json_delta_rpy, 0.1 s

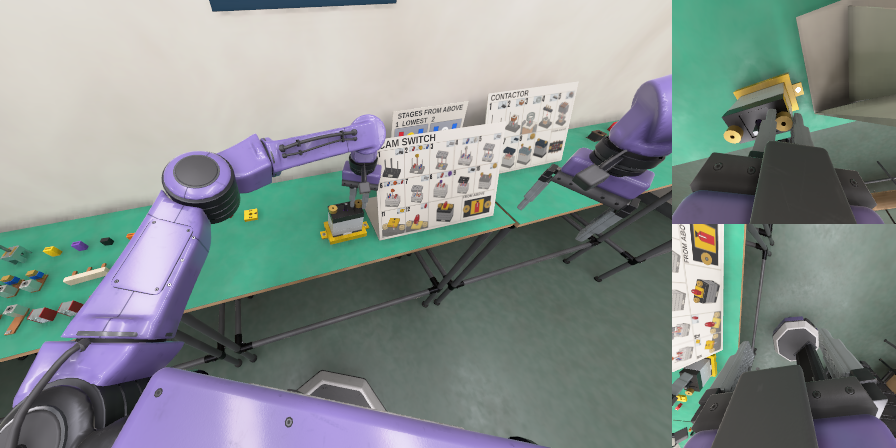R 480 -360 258, 0 0 -100, -64 -76 0, 94. L 595 23 122, 0 0 -100, -6 -100 0, 23. Base. Camera 125 12 587, 63 10 -77, 16 -99 0

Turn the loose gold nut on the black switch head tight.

{"left": {"rotation": {"roll": 0.2, "pitch": 0.0, "yaw": -12.2}, "grip": 0.00}}
